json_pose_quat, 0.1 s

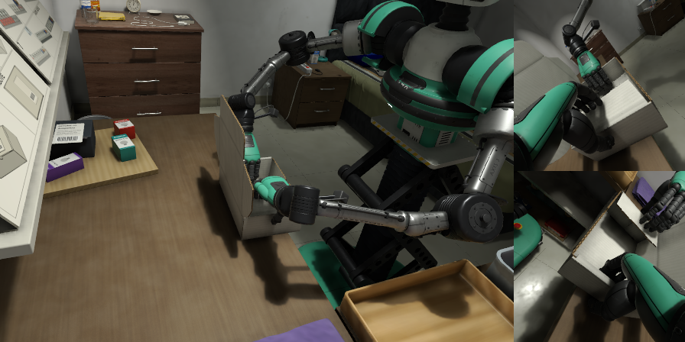R 479 -128 780, 4 -9 -100, 0 100 -9, 31, tips 15 24 124, 21 70 125, 4 69 125, -12 70 121, -28 72 109. L 498 89 839, 0 -35 -94, 3 94 -35, 58, tips 15 -10 125, 21 -82 125, 4 -83 125, -12 -83 122, -27 -85 109. Base. Camera 823 692 1402, -34 -75 -56, -93 34 11
{"right": {"position": [0.479, -0.128, 0.780], "rotation": [0.020, 0.000, 0.999, -0.043], "gripper": 0.031, "thumb": [0.015, 0.024, 0.124], "index": [0.021, 0.070, 0.125], "middle": [0.004, 0.069, 0.125], "ring": [-0.012, 0.070, 0.121], "little": [-0.028, 0.072, 0.109]}, "left": {"position": [0.498, 0.089, 0.839], "rotation": [0.001, 0.015, 0.984, -0.176], "gripper": 0.058, "thumb": [0.015, -0.010, 0.125], "index": [0.021, -0.082, 0.125], "middle": [0.004, -0.083, 0.125], "ring": [-0.012, -0.083, 0.122], "little": [-0.027, -0.085, 0.109]}, "base": [0.000, 0.000, 0.000]}

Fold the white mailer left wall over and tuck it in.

{"right": {"position": [0.478, -0.129, 0.772], "rotation": [0.019, 0.000, 0.999, -0.050], "gripper": 0.037, "index": [0.021, 0.083, 0.127], "middle": [0.004, 0.070, 0.125], "ring": [-0.012, 0.069, 0.121]}, "left": {"position": [0.497, 0.089, 0.836], "rotation": [-0.003, 0.015, 0.985, -0.172], "middle": [0.004, -0.083, 0.126], "ring": [-0.012, -0.084, 0.122]}}
